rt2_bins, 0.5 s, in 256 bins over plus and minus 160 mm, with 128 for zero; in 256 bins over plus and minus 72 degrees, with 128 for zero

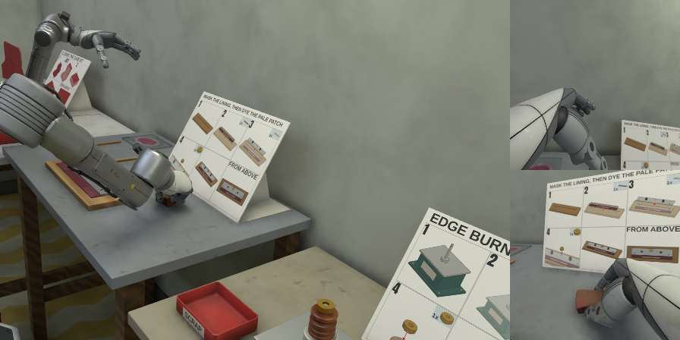R 645 -307 20, -5 61 -79, 100 8 0, 8, tips 16 33 135, 17 68 136, 7 48 73, -11 45 65. L 639 111 346, 41 -73 -56, -91 -31 -26, 104, tips 9 10 133, 25 -112 135, 7 -113 135, -11 -113 131. Camera 199 -1450 558, 51 79 -34, 86 -51 9

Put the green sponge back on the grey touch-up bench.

0 127 128 128 128 128 128 187 126 110 129 127 145 129 128 127 132 128 127 132 128 128 128 128 128 128 0 128 128 128 128 128 128 128 128 128 128 128 128
